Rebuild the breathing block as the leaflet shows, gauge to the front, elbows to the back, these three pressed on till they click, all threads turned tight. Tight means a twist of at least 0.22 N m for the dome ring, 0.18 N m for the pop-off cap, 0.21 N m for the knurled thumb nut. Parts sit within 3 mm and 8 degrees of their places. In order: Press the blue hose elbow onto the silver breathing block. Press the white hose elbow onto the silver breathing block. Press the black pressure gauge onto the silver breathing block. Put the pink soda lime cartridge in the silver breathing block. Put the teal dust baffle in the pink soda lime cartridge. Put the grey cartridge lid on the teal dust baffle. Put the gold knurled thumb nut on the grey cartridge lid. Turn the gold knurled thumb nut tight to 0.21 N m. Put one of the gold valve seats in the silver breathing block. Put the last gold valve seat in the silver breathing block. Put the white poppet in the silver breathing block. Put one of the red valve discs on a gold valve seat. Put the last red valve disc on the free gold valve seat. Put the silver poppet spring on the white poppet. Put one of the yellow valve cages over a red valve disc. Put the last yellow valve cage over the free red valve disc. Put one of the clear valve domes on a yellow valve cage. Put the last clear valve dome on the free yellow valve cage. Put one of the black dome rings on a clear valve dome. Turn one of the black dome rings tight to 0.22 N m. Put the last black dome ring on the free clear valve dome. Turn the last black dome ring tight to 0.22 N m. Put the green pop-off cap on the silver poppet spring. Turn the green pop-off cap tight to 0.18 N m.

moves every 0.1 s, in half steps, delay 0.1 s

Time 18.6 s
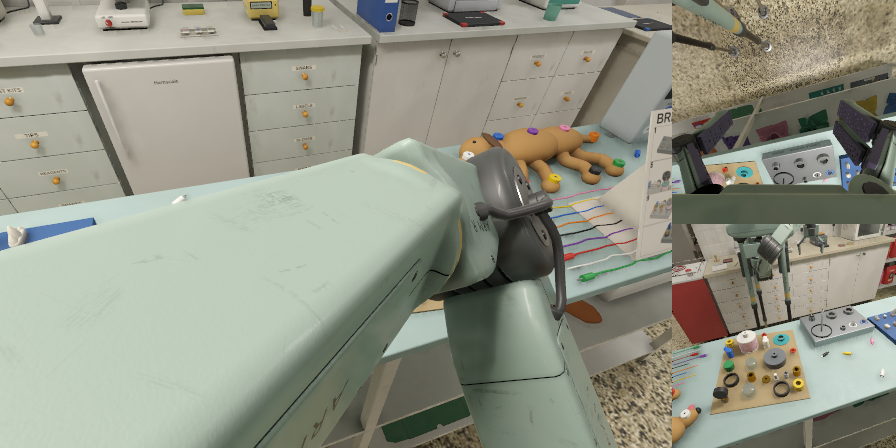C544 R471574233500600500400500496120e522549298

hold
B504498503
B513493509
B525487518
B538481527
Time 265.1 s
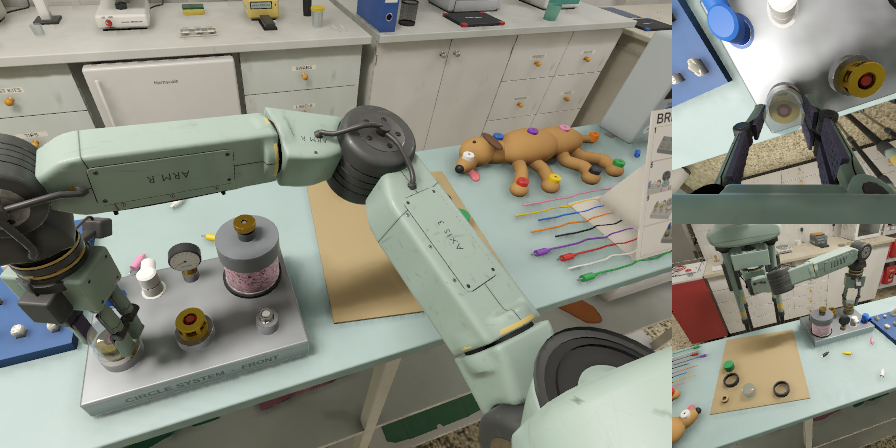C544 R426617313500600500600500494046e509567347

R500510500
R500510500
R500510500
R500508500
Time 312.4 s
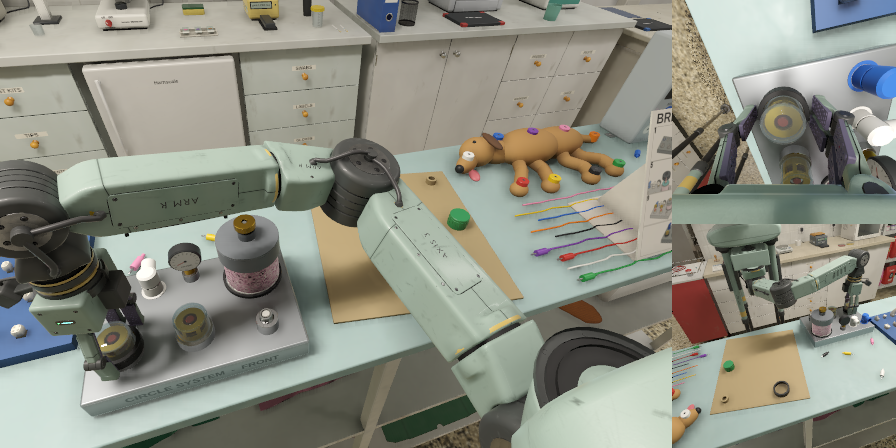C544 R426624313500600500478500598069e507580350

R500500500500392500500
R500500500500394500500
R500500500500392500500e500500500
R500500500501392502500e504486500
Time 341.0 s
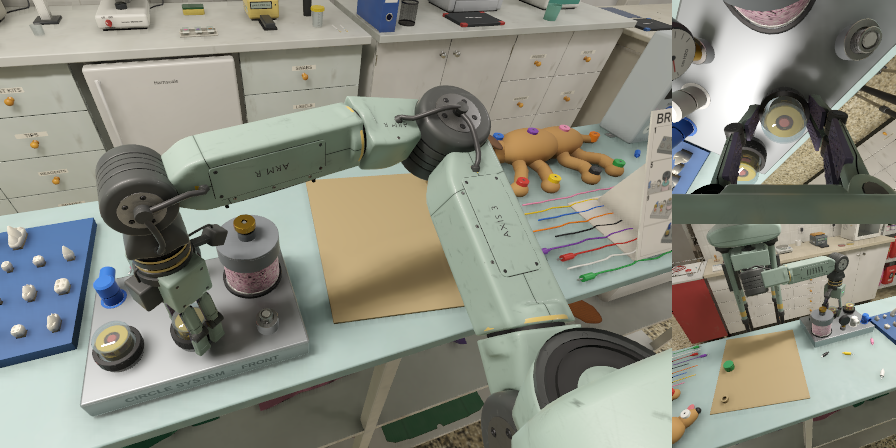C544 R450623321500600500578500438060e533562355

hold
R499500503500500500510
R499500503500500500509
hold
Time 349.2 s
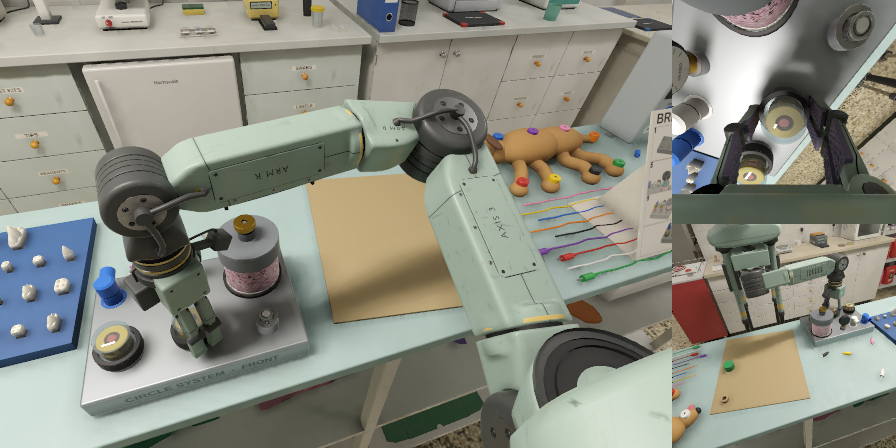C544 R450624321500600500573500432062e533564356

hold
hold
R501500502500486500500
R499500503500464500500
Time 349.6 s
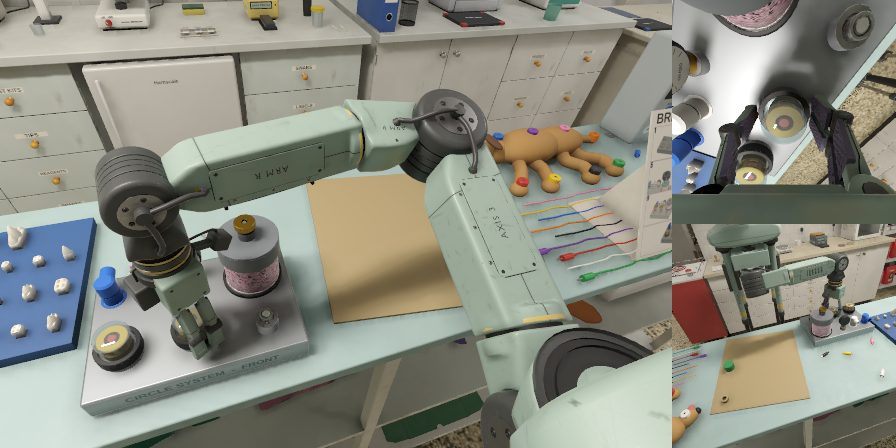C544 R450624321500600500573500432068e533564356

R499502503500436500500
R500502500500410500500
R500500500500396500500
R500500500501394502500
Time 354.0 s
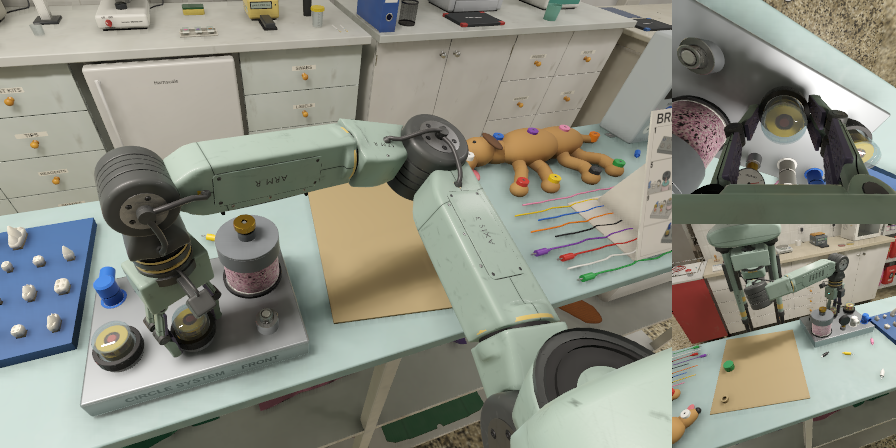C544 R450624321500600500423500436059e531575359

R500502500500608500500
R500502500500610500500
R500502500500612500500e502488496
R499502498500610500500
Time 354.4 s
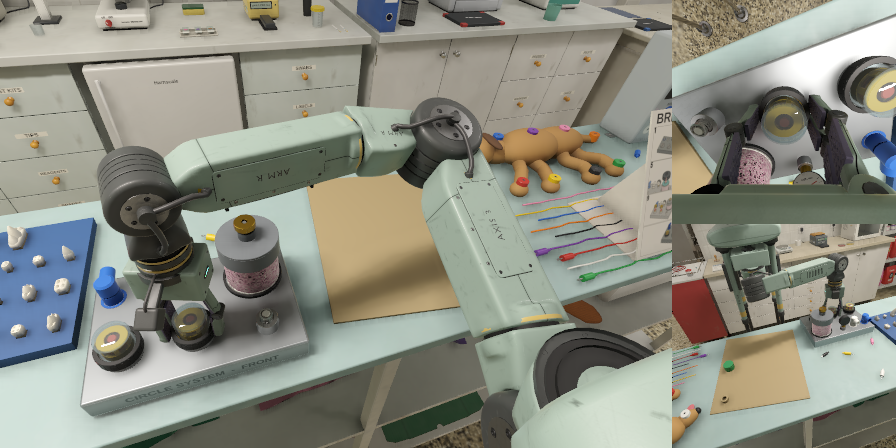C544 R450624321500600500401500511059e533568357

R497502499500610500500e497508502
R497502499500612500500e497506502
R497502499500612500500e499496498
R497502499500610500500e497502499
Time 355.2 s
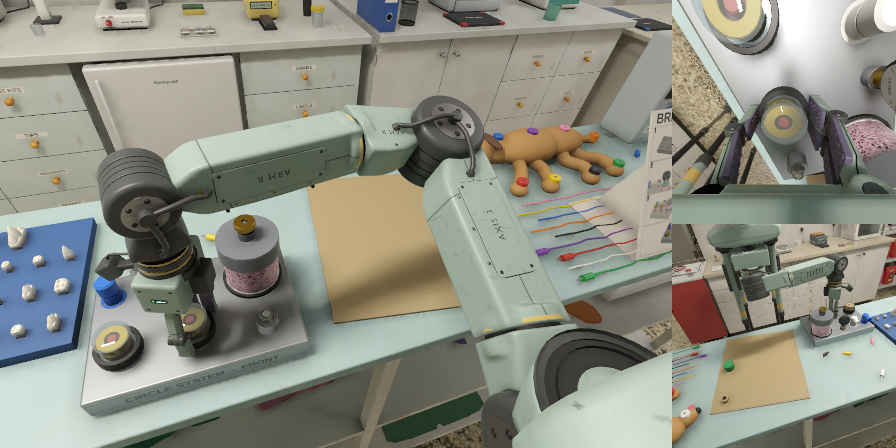C544 R450624321500600500514500599059e533567357

R497502502500612500500e498506501
R497502502500612500500e500500500
R498502504500596500500e498510504
R498502504500574500500
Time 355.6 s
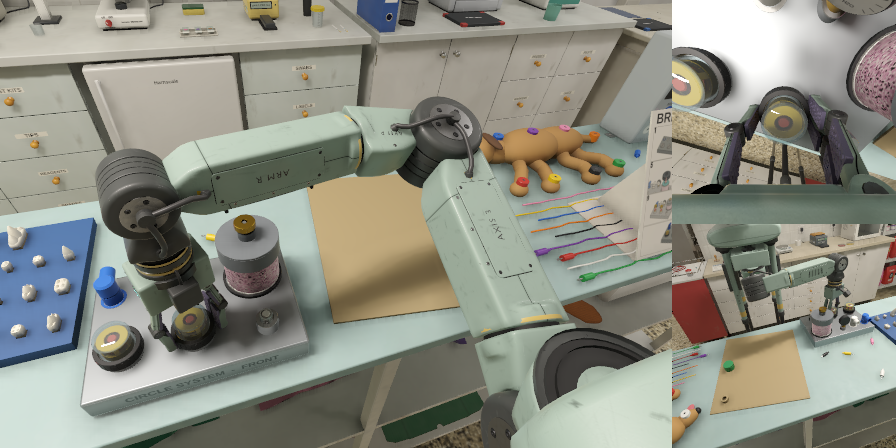C544 R450624321500600500581499559059e532567357

R498502504500552500500
R498502504500536500500
R499500505500526500500e503500501
R499500505500522500500
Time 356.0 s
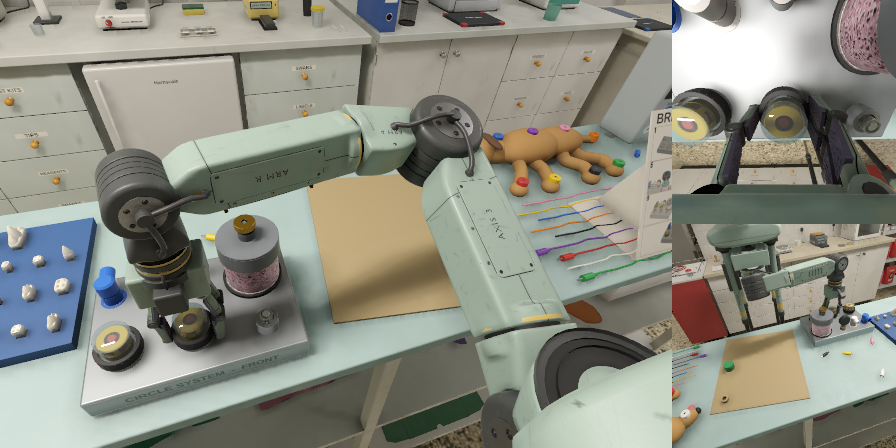C544 R450624321500600500596500528059e532567357

R499500505500522500500
R498502504500522500500
R499502505500524500500e501504502
R499500505500524500500e498524508
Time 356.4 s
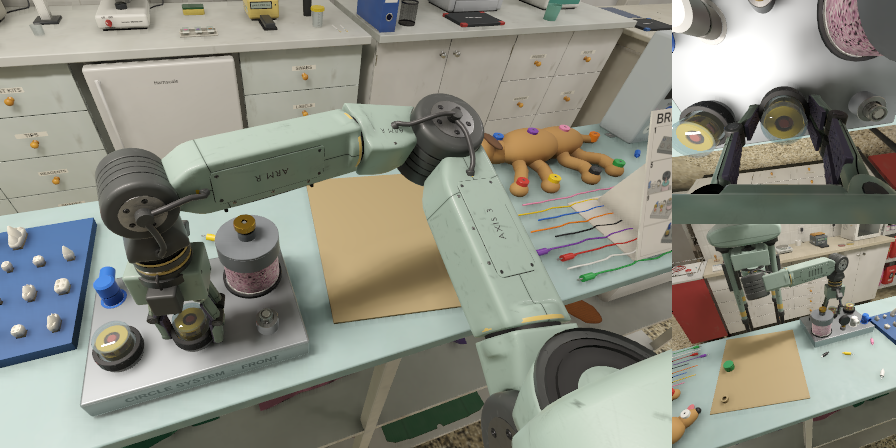C544 R450624321500600500599500511059e532566357

R499500505500522500500
R499500505500522500500
R500500504501522502500
R500500500500498500500
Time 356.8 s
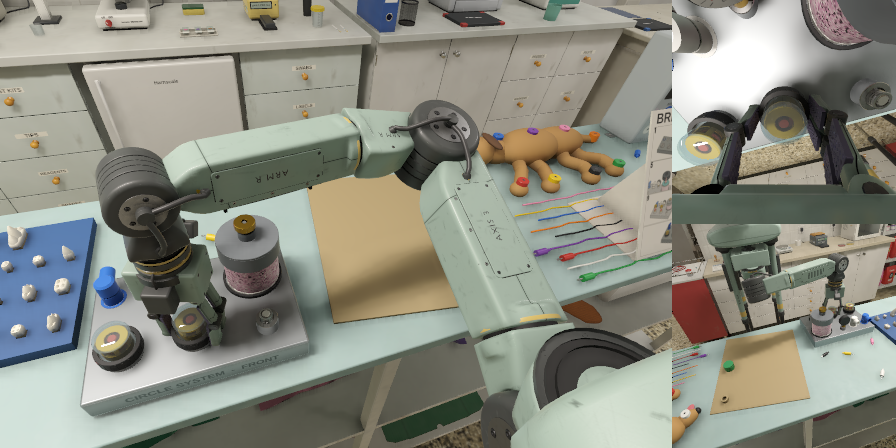C544 R450624321500600499600500496059e532569357

hold
hold
hold
hold
R500500500500496500511
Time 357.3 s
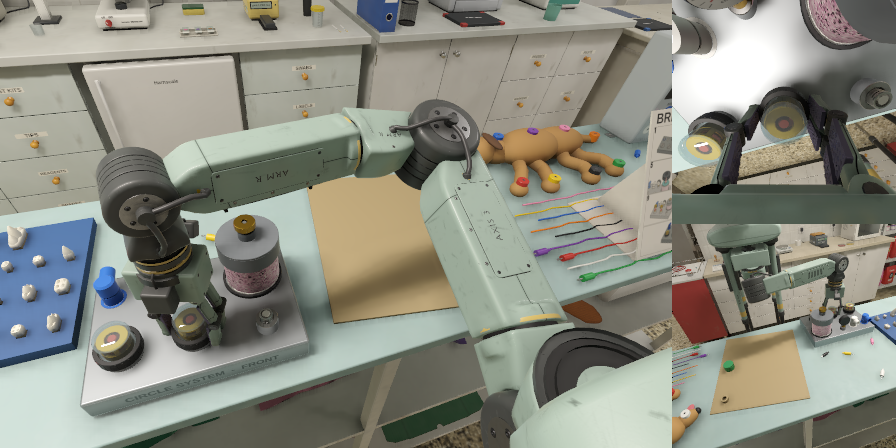C544 R450624321500600499600500497059e532569357

hold
hold
hold
hold
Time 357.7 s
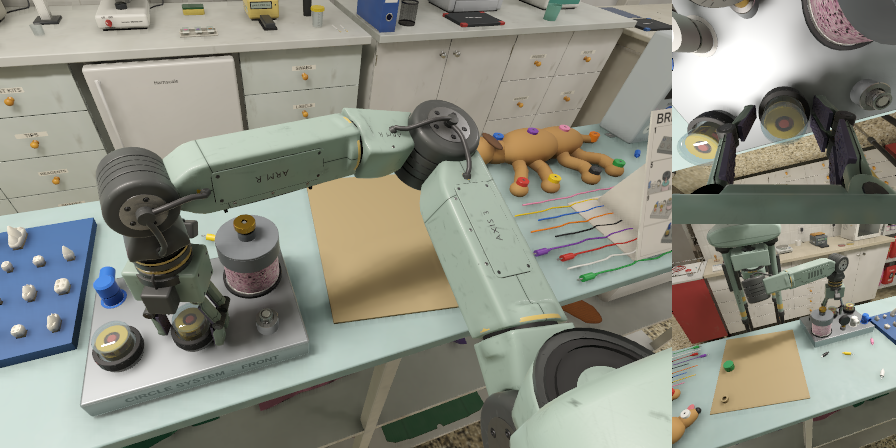C544 R450624321500600499600500499071e532569357

hold
R500488500
R500470500503500501500
R500442500
R500420500
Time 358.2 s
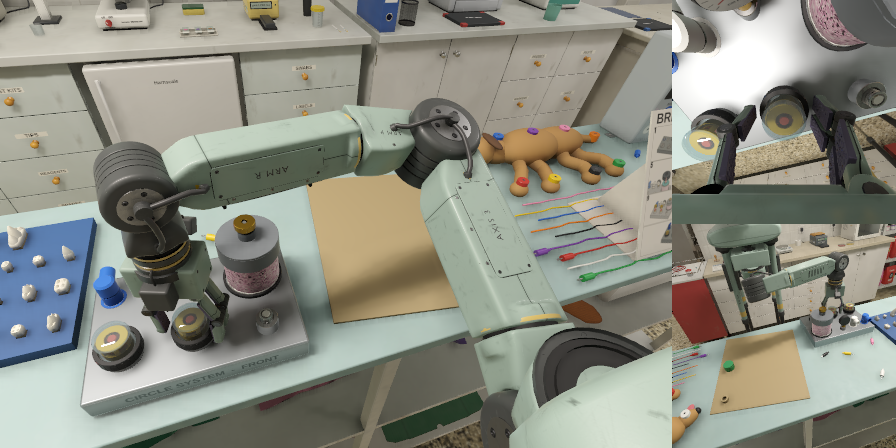C544 R450621321500600500600500499071e532567357

R503420501500498500500
R508428502500496500500
R534446510500488500500
R560456520500480500500e553500511
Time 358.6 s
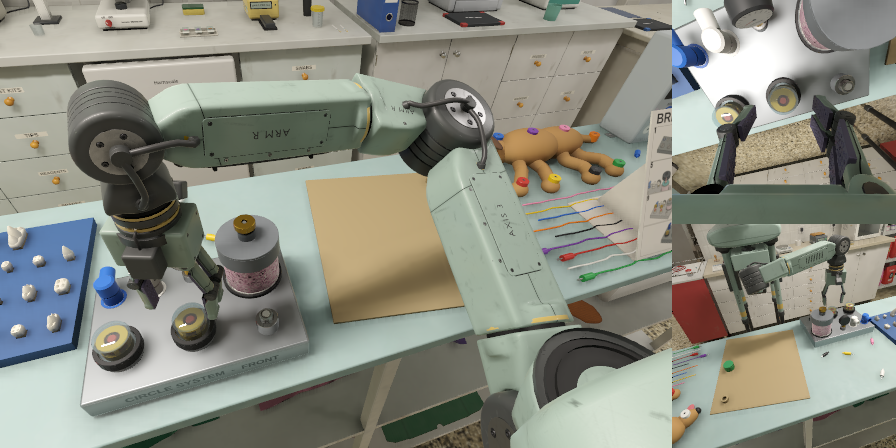C544 R450605321500600500600500501071e533560354

R584470530500470500500
R595484533499464498486
R603496537499462498500
R605502541499462498500
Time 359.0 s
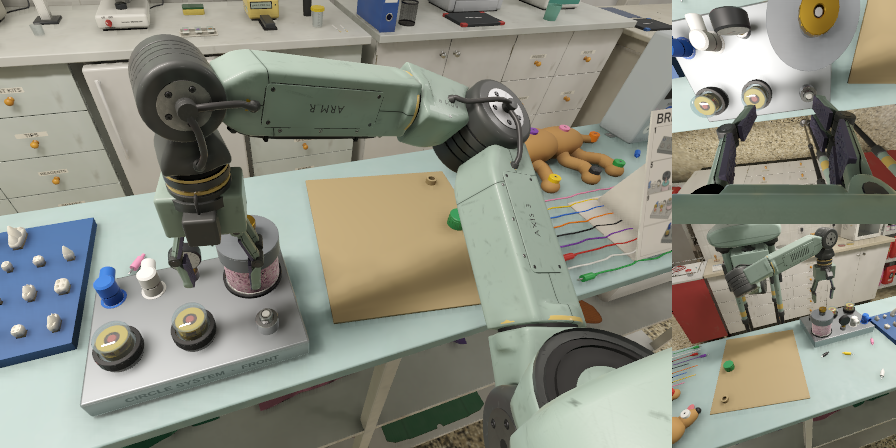C544 R466598326499600500598501520070e548562357

R604506544501462497500e608524502
R601508546502462499500e616506485
R599510547502462499500e618504476
R597514548499462498500e614506469
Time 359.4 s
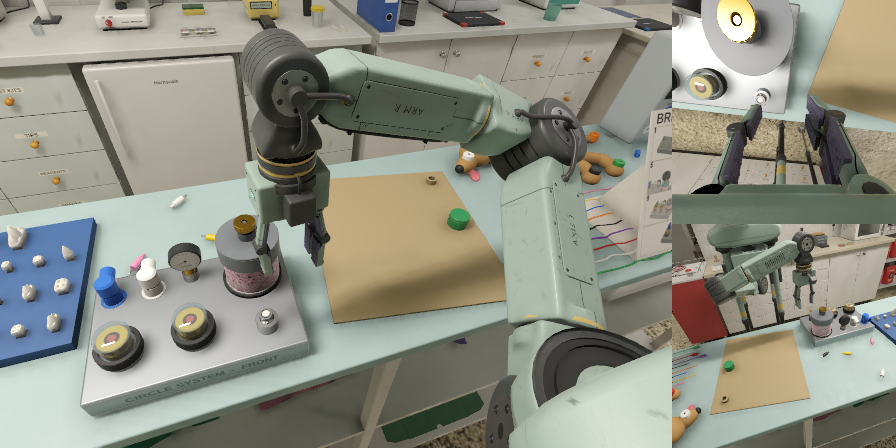C544 R488599335499600501589500546057e571567358

R595516551499462498500e609506460
R596516553499462498500e606496448
R594518554501460497500e598500445
R592518555501460497500e588504444
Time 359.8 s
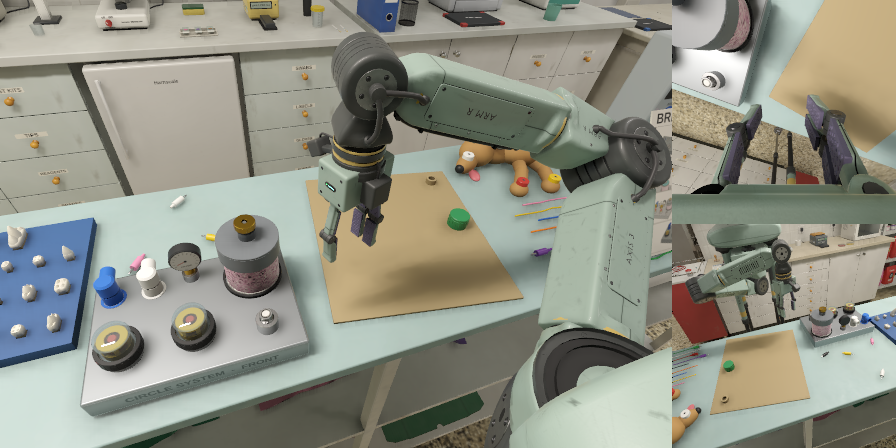C544 R508602346499600500573501568057e595568349

R587520558502462499500e576506444
R589522562500462500500e571508443
R587524563500462500500e561506446
R586524564502462499500e550514455
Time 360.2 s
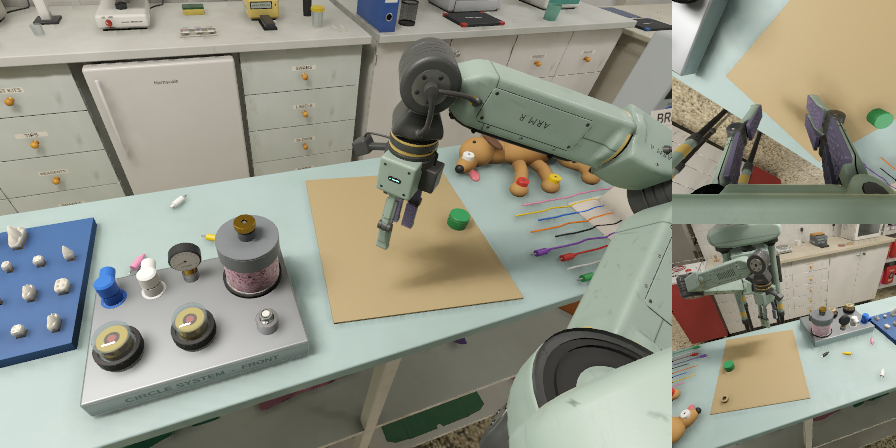C544 R527606358500600500551500586057e612570337

R582524566502462499500e540508458
R584526569502462499500e534512464
R580528569502462499500e527500466
R578530570502462499500e520512479
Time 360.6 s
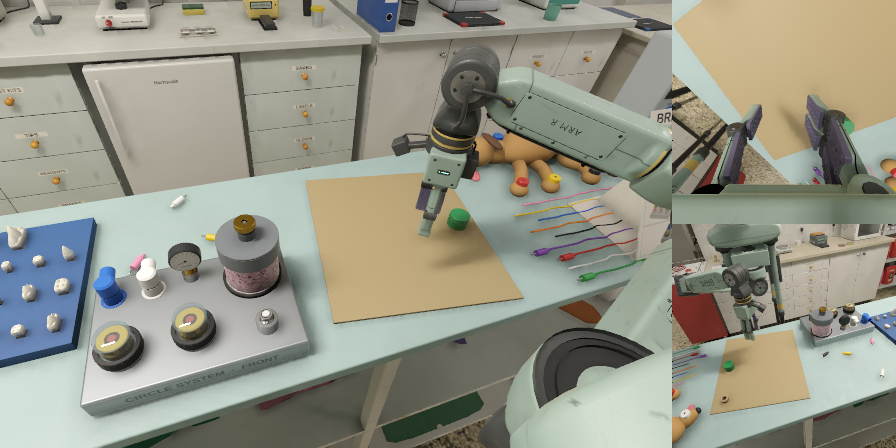C544 R545612372499600500526500597057e622572328

R573530571502464499500e513528495
R572534572502464499500e510518494
R565538568502468499500e504502495
R556538560502472499500e501506502
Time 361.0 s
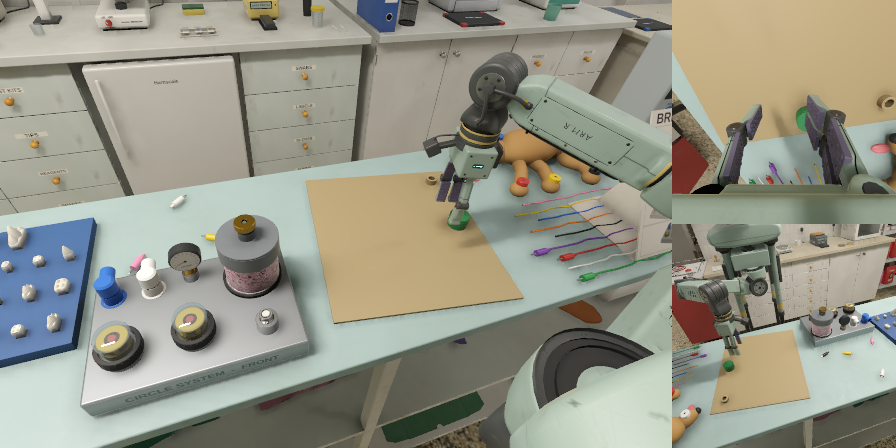C544 R561619387499600499499501600057e625576325

R536534542502480499500
R519526524502488499500
R506514510
hold
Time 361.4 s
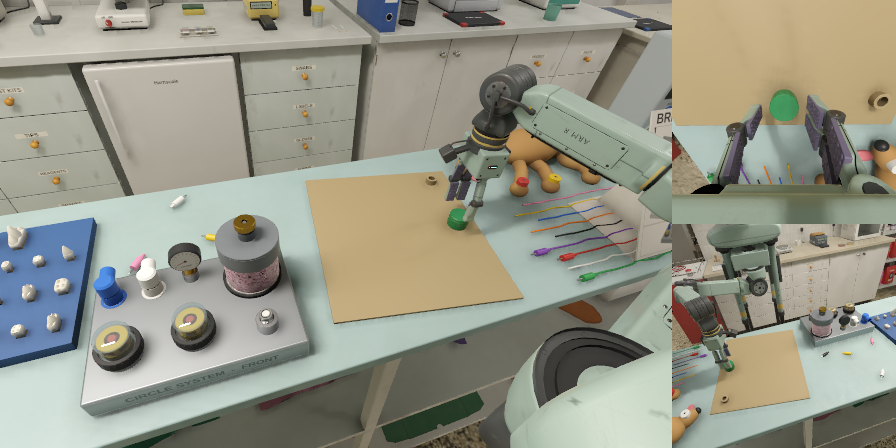C544 R570626396500600499484500599057e626578326

hold
hold
hold
R502510499
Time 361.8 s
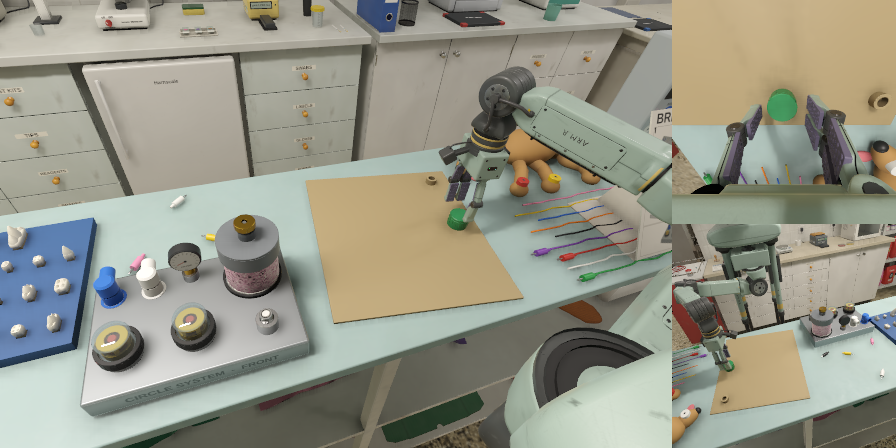C544 R570626396500600500483500599057e626579326

R502522496
R502530496
R502528499
R502518499
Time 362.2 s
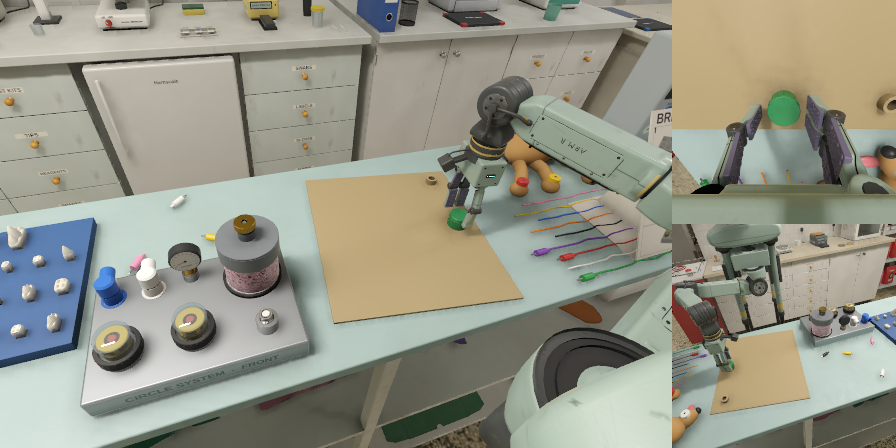C544 R571631396500600500483500599057e626580326

hold
R500500500
R500500500500500500478
hold
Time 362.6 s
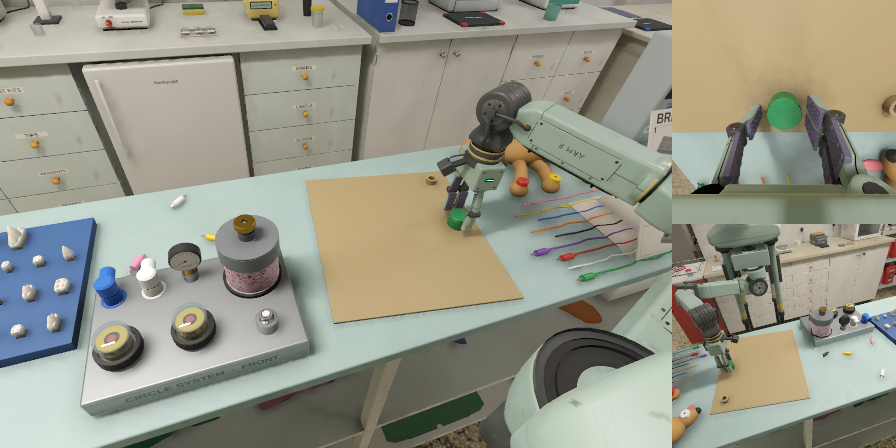C544 R571632396500600500483500599057e627581325

R500500500
hold
hold
hold
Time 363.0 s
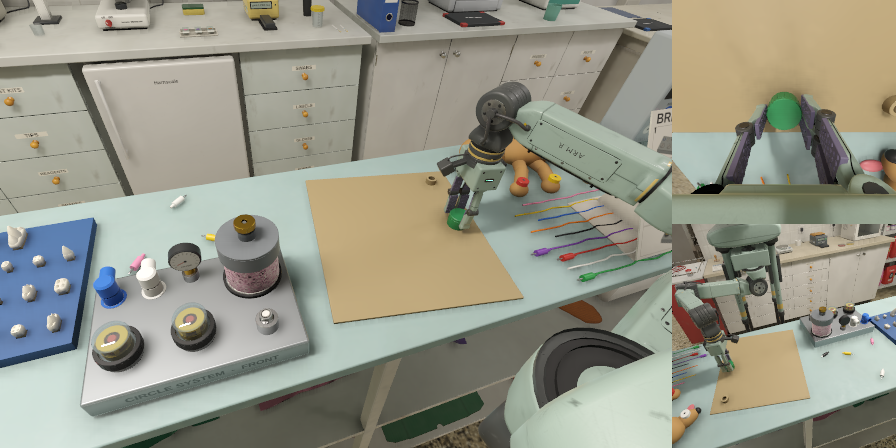C544 R571632396500600500483500599042e627582325

R500500500500500500491
hold
hold
hold
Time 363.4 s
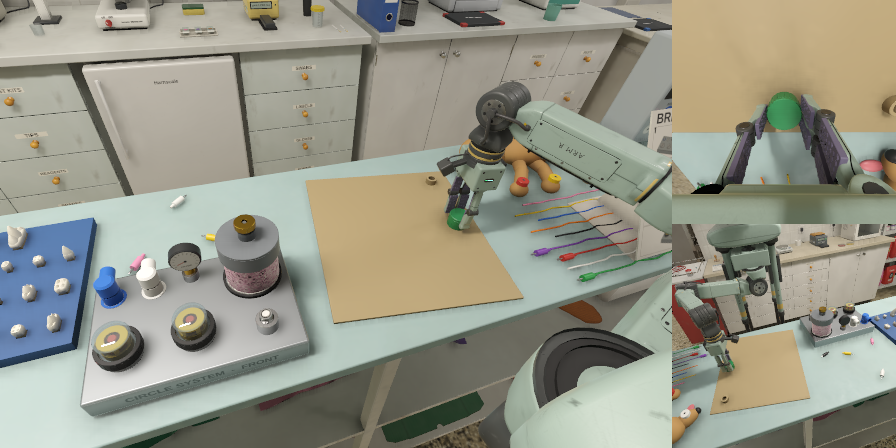C544 R571632396500600500483500599041e627581325

hold
hold
R500486500
R499474498500498500500
R487464486500492500500
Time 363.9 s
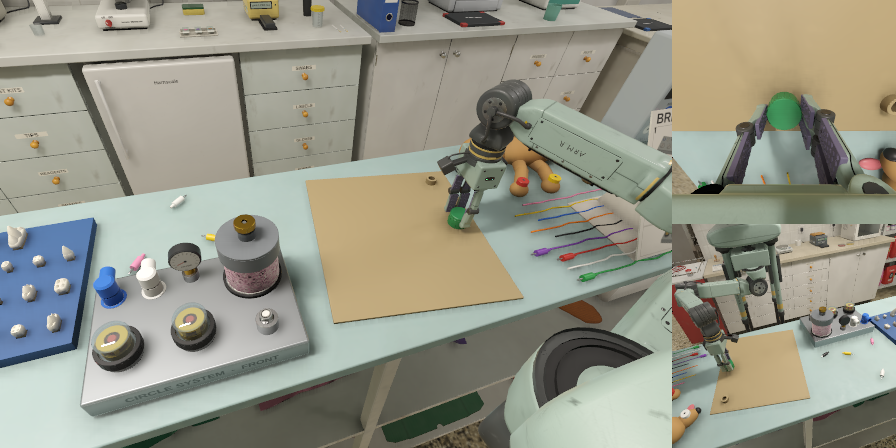C544 R571630396500600500483500599041e627581325

R473462474500484500500
R453462455500474500500
R440464440500466500500
R431468434500460500500
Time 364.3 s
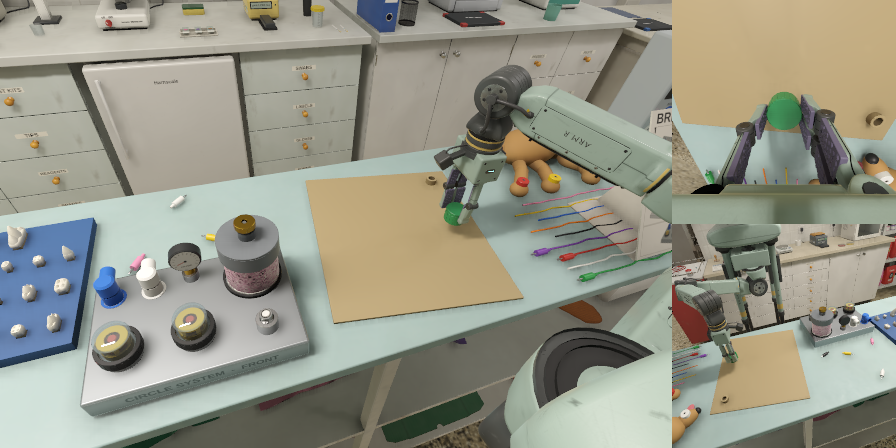C544 R564623389500600500470500595041e626577325

R430472435499460498500
R431478436497460499500
R429480437498460501500
R427482438498460501500
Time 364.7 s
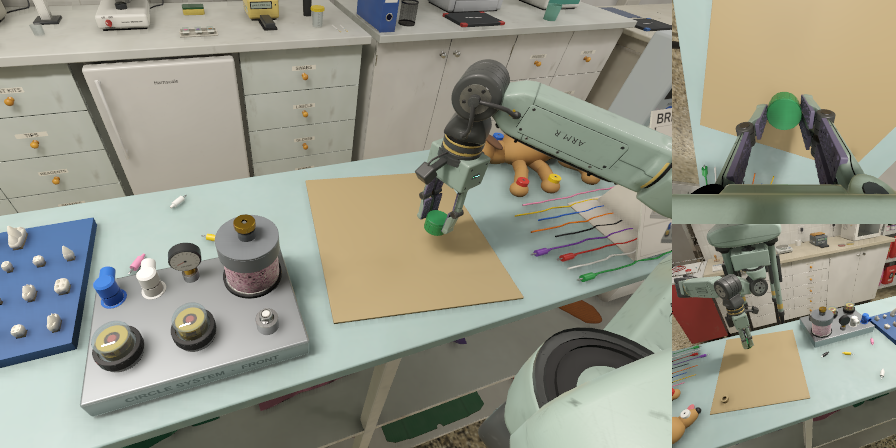C544 R549617375501600501443500582041e624574326

R428482440498460501500
R426484441498460501500
R426486441498460501500
R426486444498460501500
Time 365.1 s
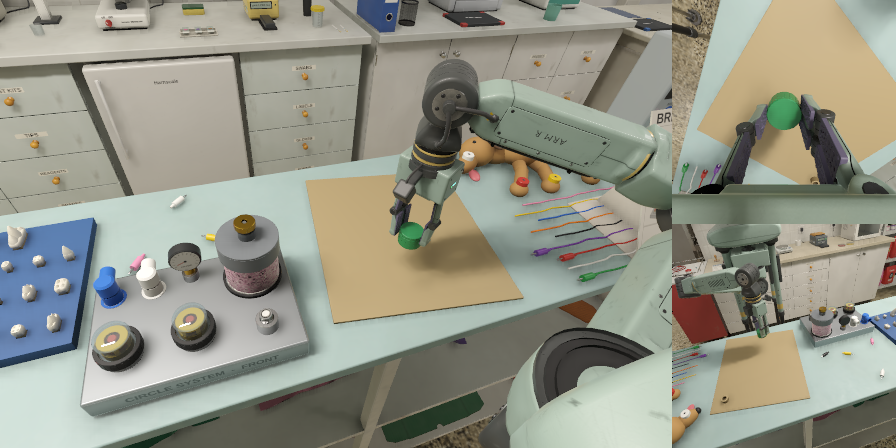C544 R534614363501600500422500562041e618572332

R424486445500460500500
R424488445500460500500
R422488446498460501500
R423490447498462501500
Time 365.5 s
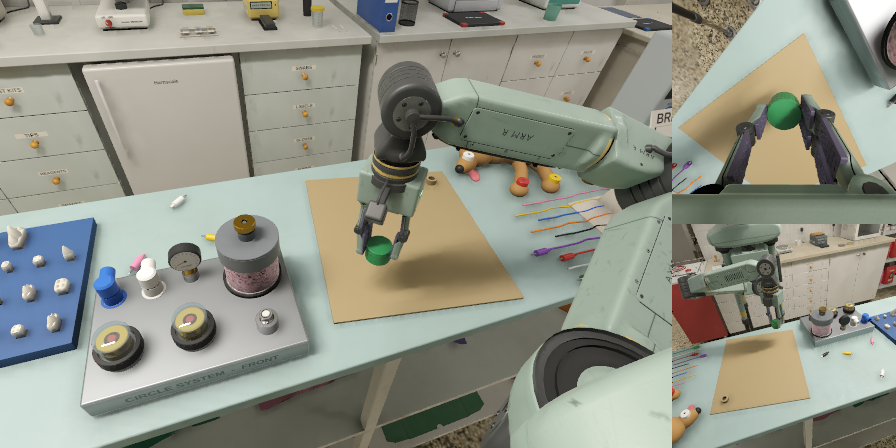C544 R518611351501600501407501537041e607569342

R420490450498460501500
R420492450498460501500
R420494450498460501500
R418496451501460502500e412482528
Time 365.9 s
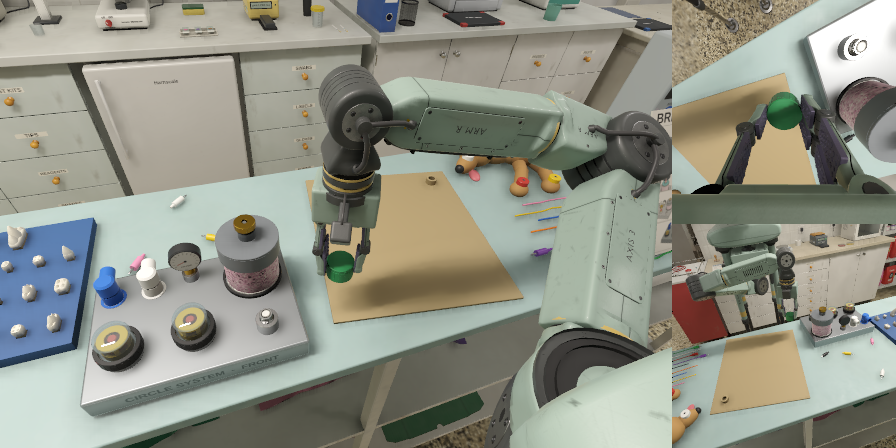C544 R501609340501600500400501509041e591566351

R417498453501462502500
R418502455501462502500
R420508458498462501500
R436516466498468501500
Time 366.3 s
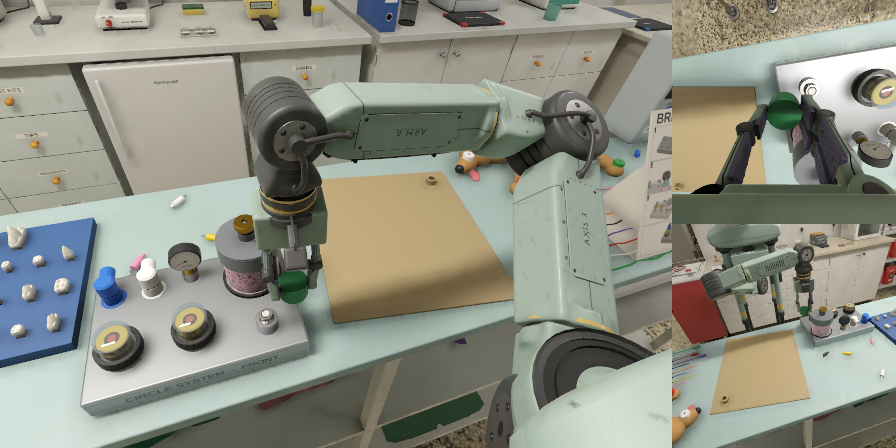C544 R484609330501600501402501480041e571563356

R456522477499480503500
R478528490501490502500
R494528497
R500518500
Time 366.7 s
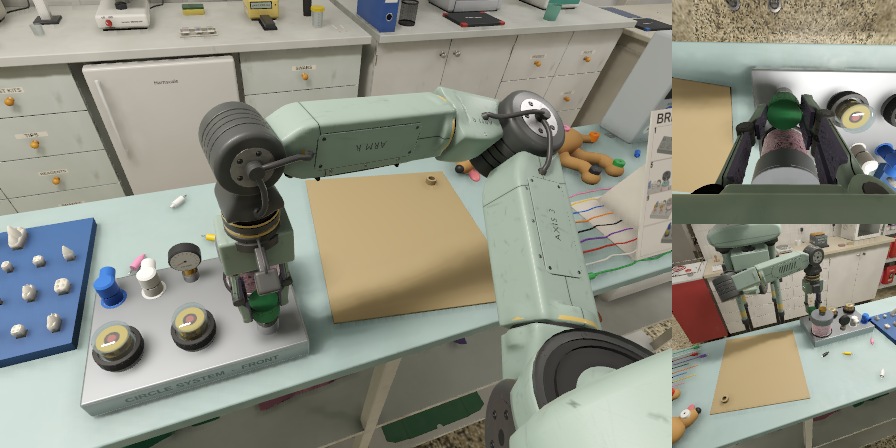C544 R476614326501600500406501467041e559565358

hold
hold
R500500500
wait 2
R500502500
R503504501
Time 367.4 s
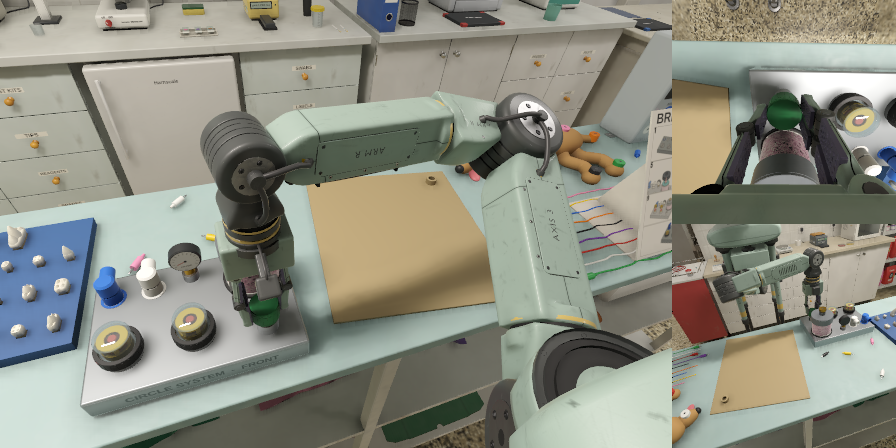C544 R476615326500600500406500467041e559566359

R503506501
R501508502
R500508500
R500508500
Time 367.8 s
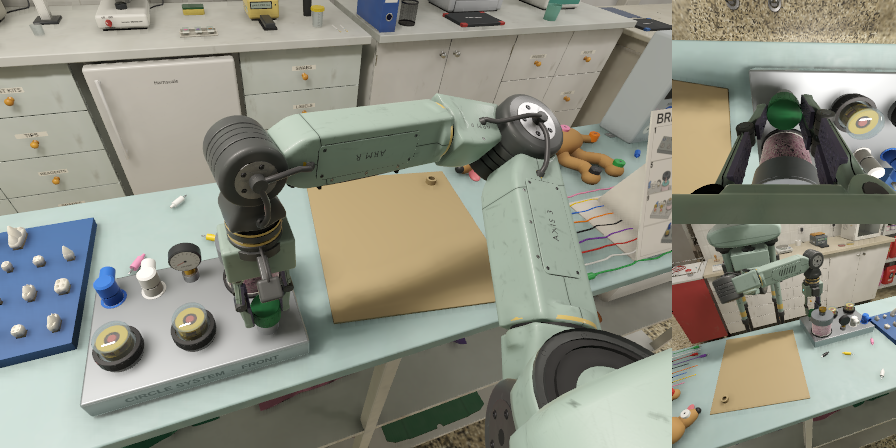C544 R476617326500600500406500467041e559566359

R500508500
R500506500
R500506500
R500508500
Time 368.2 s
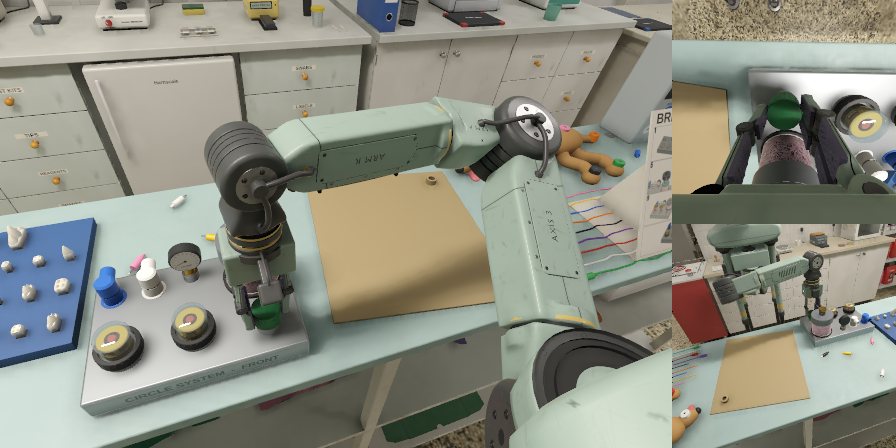C544 R476618326500600500406500467041e559567359

R500506500
R500500500
hold
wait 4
R500500500500520500500
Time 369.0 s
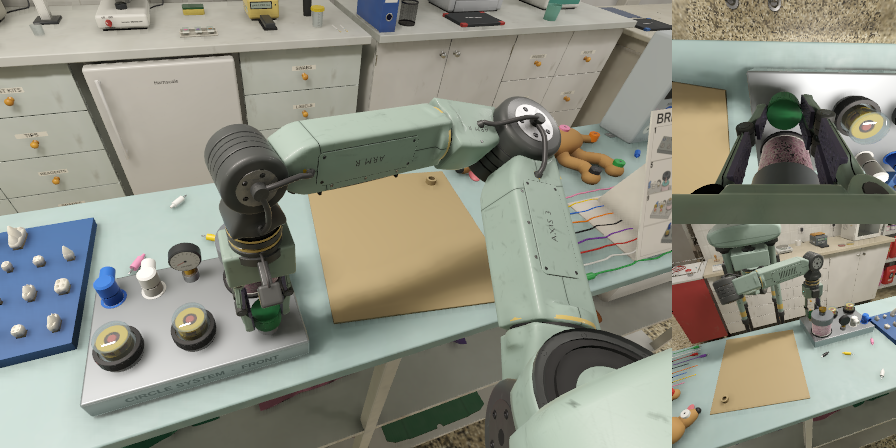C544 R476619326500600500406500467041e559567359

R500500500500546500500e502490496
R500500500500574500500e503502501
R500500500500592500500e500500500
R500500500500602500500e501502502
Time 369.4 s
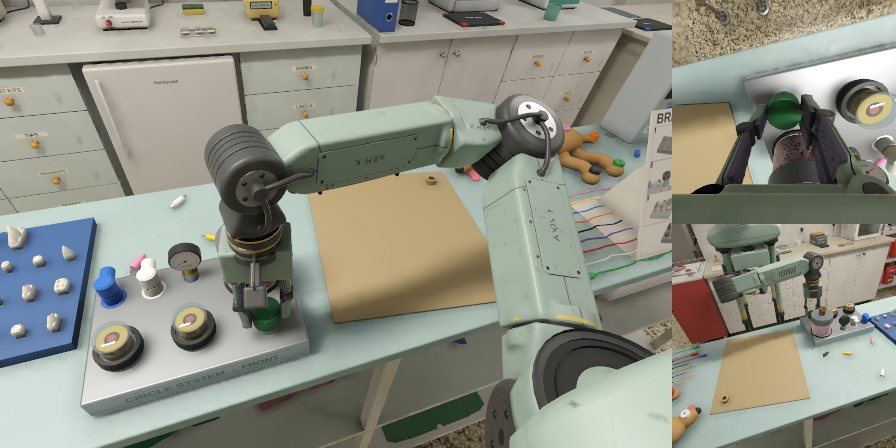C544 R476619326500600500400500497041e559566359

R500500500500608500500e503494498
R501500502500608500500e503500501
R501500502500604500500e503496498
R501500502500606500500e503500501
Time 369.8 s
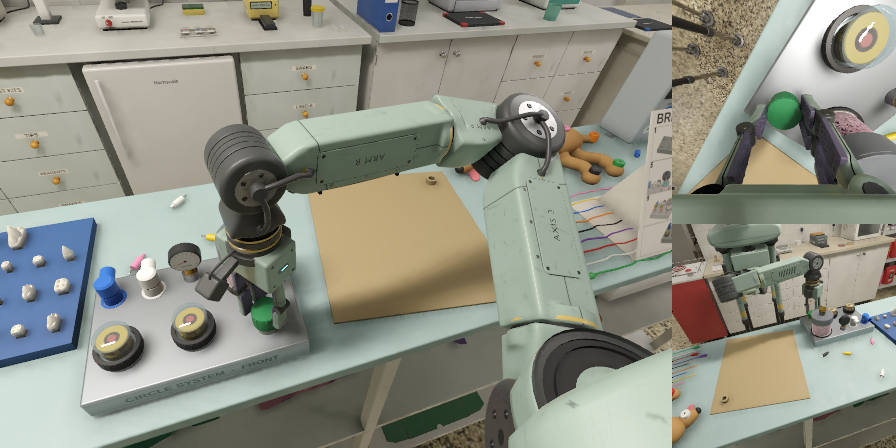C544 R476619326500600500425500566041e559566359

R501500502500608500500e501506502
R501500502500606500500e501504502
R501500502500606500500e501504502
R501500502500606500500e503496498
